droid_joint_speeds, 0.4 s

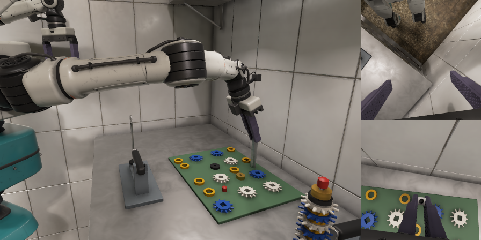R joints 110 68 -120 66 84 -65 -133, 550 -641 979, 29 -30 -91, -73 -69 0, 13. L joints 126 26 -94 87 122 -103 64, 427 107 1200, 0 0 -100, 0 100 0, 128. Torso joints 388. Base. Camera -247 -697 1272, 88 38 -29, 39 -92 -1

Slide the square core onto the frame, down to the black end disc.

[0.31, 0.00, 0.02, 0.07, -0.02, -0.32, -0.04, 0.93, 0.00, 0.01, 0.00, 0.02, 0.00, 0.01, 0.00, 0.00, 0.004, 0.000, 0.000, 0.000]
